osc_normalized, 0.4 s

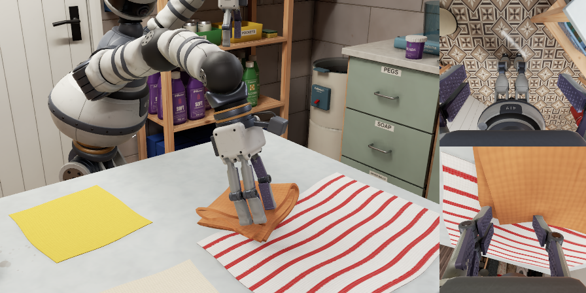R 487 -651 43, 31 -22 -93, 32 94 -11, 59. L 344 -8 196, 0 0 -100, 0 -100 0, 120. Camera 543 -1384 451, -15 91 -38, 99 16 -1

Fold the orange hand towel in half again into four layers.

[-0.001, -0.001, -0.013, 0.000, 0.000, 0.000, 0.02, 0.000, 0.000, 0.000, 0.000, 0.000, 0.000, -1.00]
